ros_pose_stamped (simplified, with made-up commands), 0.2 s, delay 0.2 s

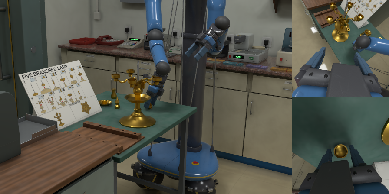R 458 17 28, 2 -34 -94, 100 6 0, 58. L 443 255 325, 56 -44 -71, -62 -79 -1, 94. Base. Camera 2198 1083 673, -81 -51 -28, -54 84 2
right_pose: {position: {x: 0.4581, y: 0.0171, z: 0.0280}, orientation: {x: 0.675, y: 0.717, z: -0.118, w: 0.126}}
right_gripper: {position: 0.0582}
left_pose: {position: {x: 0.4425, y: 0.2547, z: 0.3245}, orientation: {x: 0.872, y: -0.304, z: 0.363, w: 0.123}}
left_gripper: {position: 0.0938}
base: {forward: 0.0000, left: 0.0000, turn_left: 0.000}

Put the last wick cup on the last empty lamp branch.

right_pose: {position: {x: 0.4582, y: 0.0161, z: 0.0244}, orientation: {x: 0.675, y: 0.717, z: -0.117, w: 0.126}}
right_gripper: {position: 0.0182}
left_pose: {position: {x: 0.4423, y: 0.2546, z: 0.3242}, orientation: {x: 0.872, y: -0.304, z: 0.363, w: 0.124}}
base: {forward: 0.0000, left: -0.0001, turn_left: 0.000}
